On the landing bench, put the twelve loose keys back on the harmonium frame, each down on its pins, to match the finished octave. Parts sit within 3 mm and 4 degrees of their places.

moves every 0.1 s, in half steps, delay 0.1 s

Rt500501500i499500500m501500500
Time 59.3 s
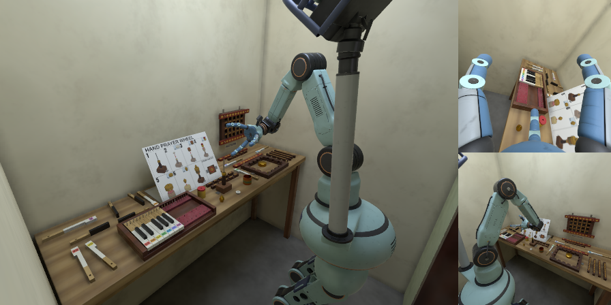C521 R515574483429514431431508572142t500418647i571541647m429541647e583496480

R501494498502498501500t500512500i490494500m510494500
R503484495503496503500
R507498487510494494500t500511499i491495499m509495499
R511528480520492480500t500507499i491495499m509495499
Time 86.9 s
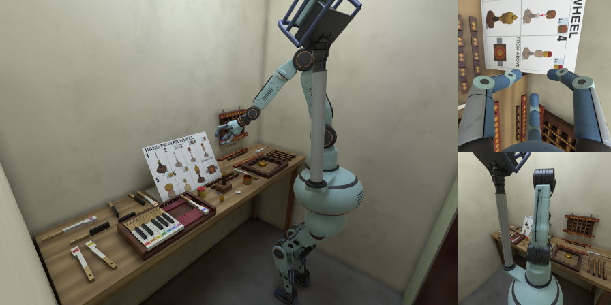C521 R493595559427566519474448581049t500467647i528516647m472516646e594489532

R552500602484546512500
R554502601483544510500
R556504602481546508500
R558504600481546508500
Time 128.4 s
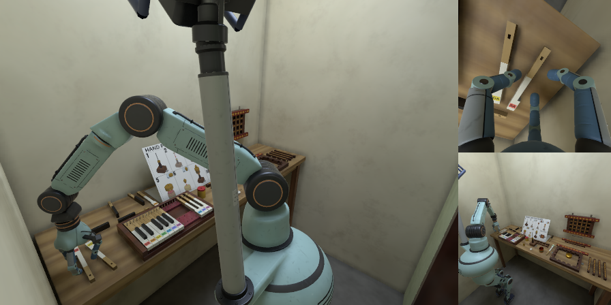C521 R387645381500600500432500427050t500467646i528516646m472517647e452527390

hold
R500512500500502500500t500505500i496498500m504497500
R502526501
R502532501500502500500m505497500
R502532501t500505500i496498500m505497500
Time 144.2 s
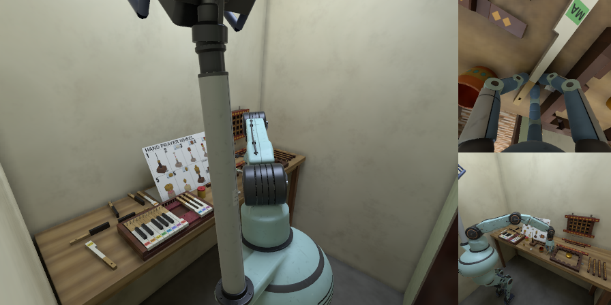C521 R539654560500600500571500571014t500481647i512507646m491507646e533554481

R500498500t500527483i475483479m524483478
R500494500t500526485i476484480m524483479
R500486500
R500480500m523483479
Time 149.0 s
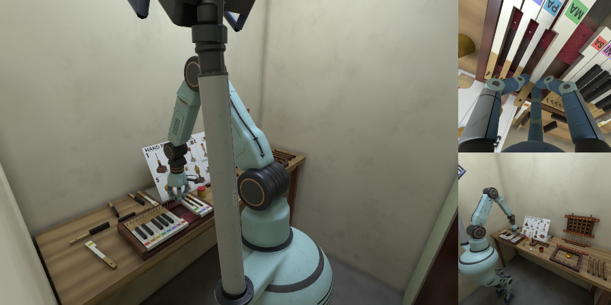C521 R449638462496600506433502426006t500483646i505507643m495506644e488503428

hold
hold
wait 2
R501502502
R501504504502502501500
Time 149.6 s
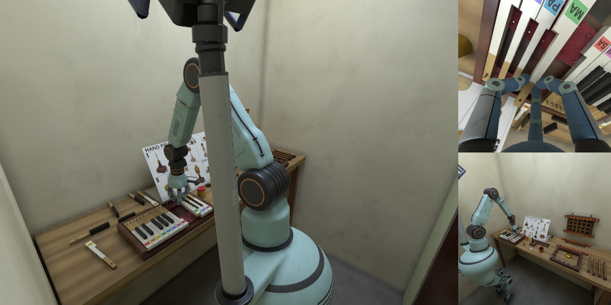C521 R449640462496600506433502426006t500483646i505507643m495506644e487504429

R499506504
R500506500
R500508500
R500510500
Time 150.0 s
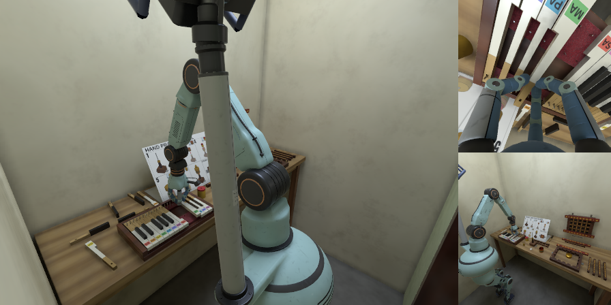C521 R449641462496600507432502427006t500483646i505507643m495506644e486504429

R500512500
R500512500
R500508500
R500504500
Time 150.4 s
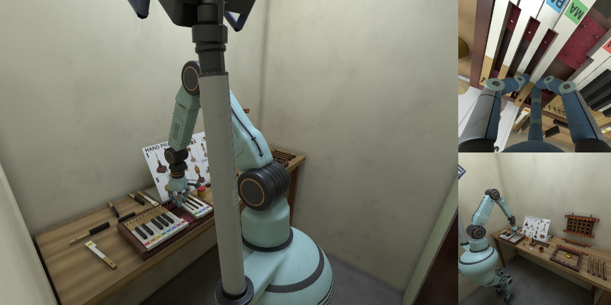C521 R449643462496600507432502427006t500483646i505507643m495506644e485506431

hold
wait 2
Rt500513494i488491491m513490491
R500498500t500501500i499500500m501500500
Rt500498500i502501500m498501500
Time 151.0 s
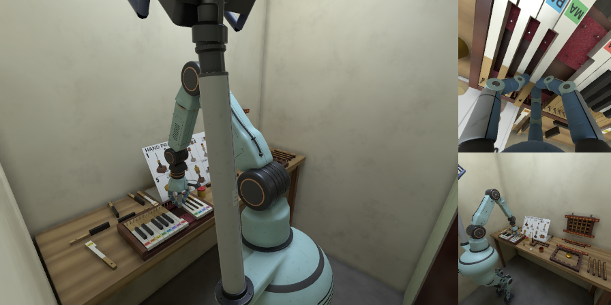C521 R449644462496600507432502427006t500483646i506507643m495507644e485506431

Rt500496500i503502500m497502500
Rt500490499i511505500m487506500
R500498500t500482499i518508502m481508501
R500494500t500487500i517507502m482507502
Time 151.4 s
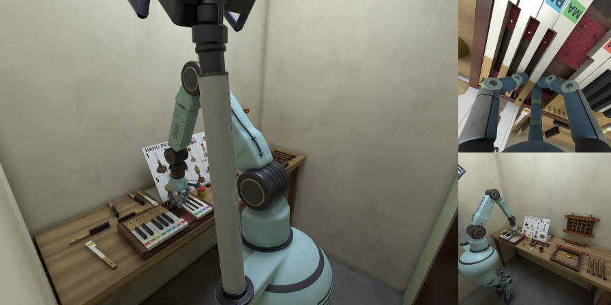C521 R449644462496600507432502427016t500478646i510509644m491509644e485506431

R500490500t500488502i512505502m488505502
R500486500t500500501i506502501m494502501
R500484500i503501501
R500484500t500503500
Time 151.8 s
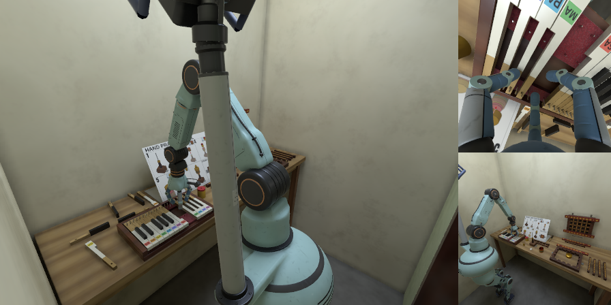C521 R449641462496600507432502427049t500464647i526516646m473516646e486505430

R499488502i501500500m499500500
R500494500i501500500
R500498500
hold
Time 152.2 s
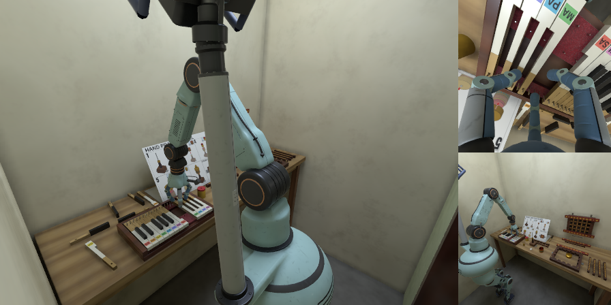C521 R449639462496600507432502427049t500467647i528516646m472516646e487503429

hold
R496488499
R489478495
R466476479498498499500
R442482460497496497500
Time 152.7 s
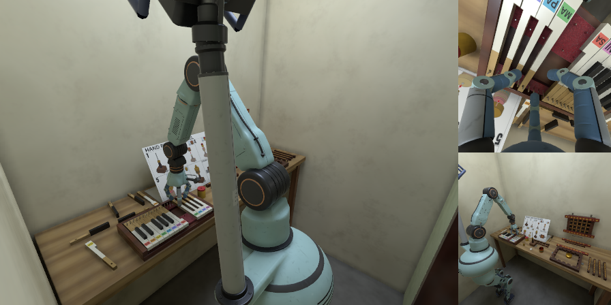C521 R448636462495600507432502427049t500467647i528516647m472516646e488502427

R421490440497494497500
R410498427496492499500
R404502415496492499500
R410506408496494499500
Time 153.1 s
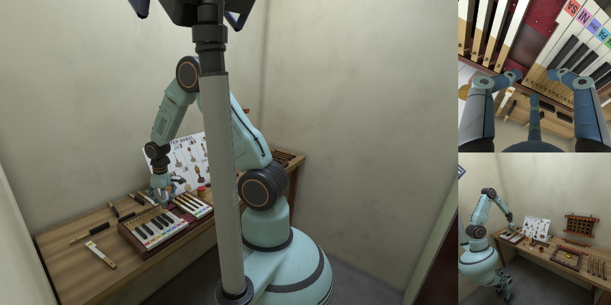C521 R432634449497600504435501424049t500467647i528516647m472516646e482504422

R417508406496494499500
R421510399496494499500
R427512394498492499500
R433514393498492499500
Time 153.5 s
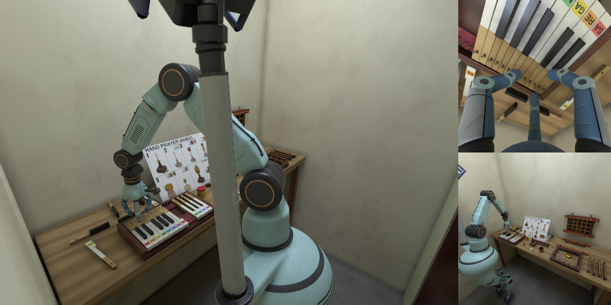C521 R413635428499600502439501421049t500467647i528516647m472516646e471509413

R440518389498494499500
R448522391498494499500
R459526404
R472528426498496499500
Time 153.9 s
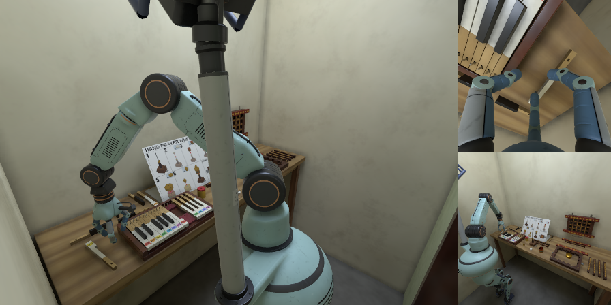C521 R401638407500600501443501418049t500467647i528516647m472516646e461515402

R485528455
R494524482
R499514496
R500504500
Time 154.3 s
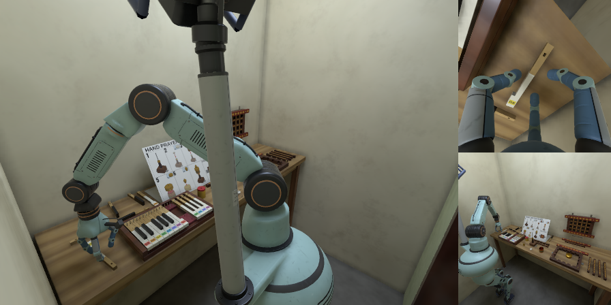C521 R396645392501600501445501417049t500467647i528516647m472516646e456521397

hold
hold
hold
R500514500t500505500i496498500m504498500
R498528501
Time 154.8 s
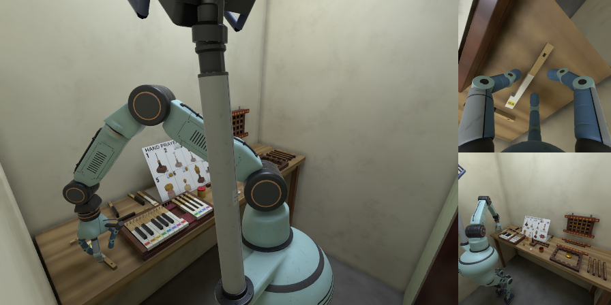C521 R396646392500600500445500417049t500467647i528516647m472516646e456521397

R498532501t500505500i496498500m504498500
R500530500498500501500t500505500i496498500m504498500
R502524501t500505500i496498500m504498500
R500514500t500505500i496498500m504498500
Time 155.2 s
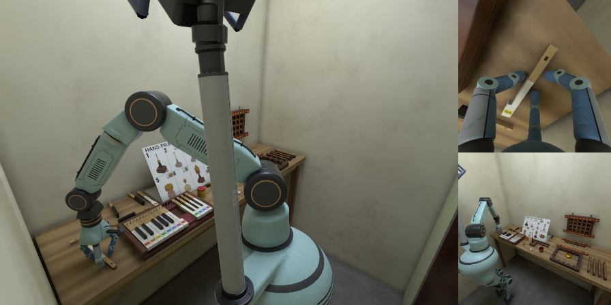C521 R396653392500600499445499417037t500474647i523514647m477514646e454525397

R500506500t500505500i496497500m504497500
Rt500505500i496497500m504497500
Rt500505500i496497500m504497500
Rt500505500i496498500m504498500
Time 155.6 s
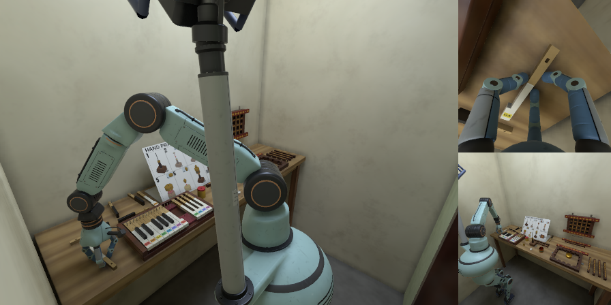C521 R396654393500600499445499417026t500480647i519511647m481511647e453526397

Rt500505500i496498500m504498500
Rt500500499i495497500m504498500
Ri495497500m500499500
Ri495496500m499500500
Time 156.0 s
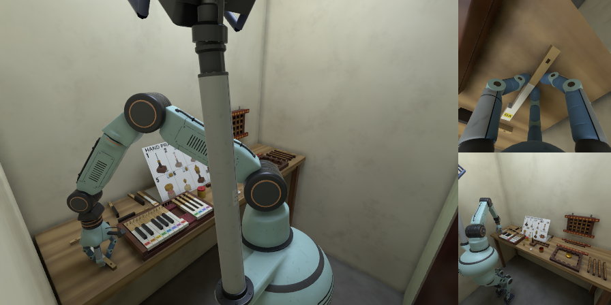C521 R396654393500600499445499417019t500482647i515509647m485509647e453526397

Rt500506498i495496497m506496497
Rt500517493i484490489m519489489
Rt500525487i475484480m528483480
Rt500527484i475482478m525483480
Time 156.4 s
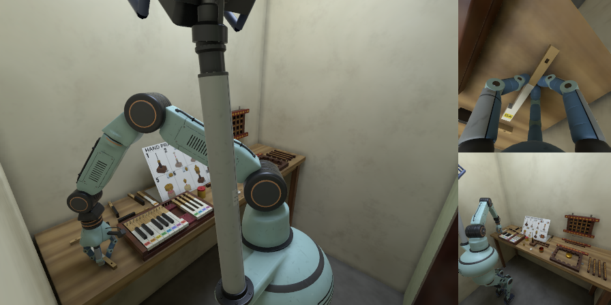C521 R396654393500600499445499417009t500483646i507507644m493508643e453526397

R500498500t500527484i480482482m518483484
R500494500t500526485i477483480m521483481
R500486500
R500480500
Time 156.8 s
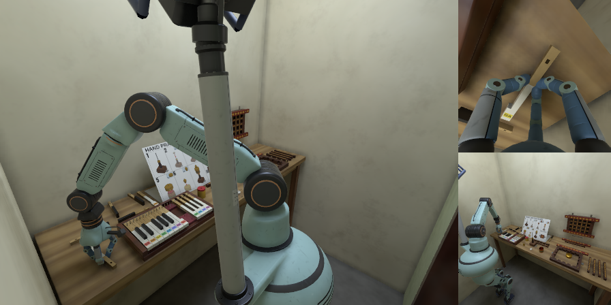C521 R396653393500600499445499417007t500484646i505507643m495507643e453526397

R500478500
R500480500
R500488500
hold
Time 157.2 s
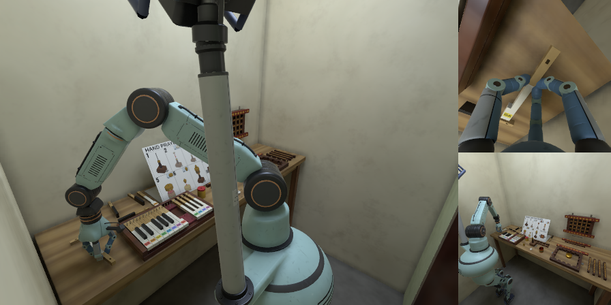C521 R396649393500600499445499417007t500484646i505507643m495507643e455523397

R498498499
hold
R500498500
R502488501502502501500
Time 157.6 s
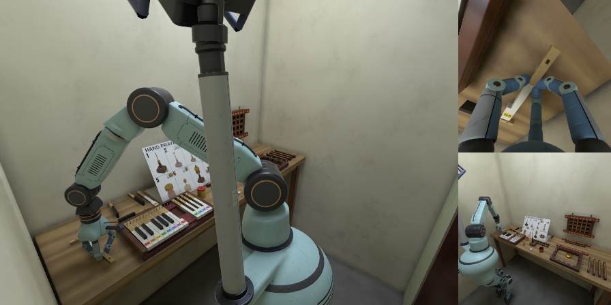C521 R396648392500600499445499417007t500484646i505507643m495507643e455523397

R503474505502506501500
R509458515500518500500
R517450529498536499500
R526454544498554499500
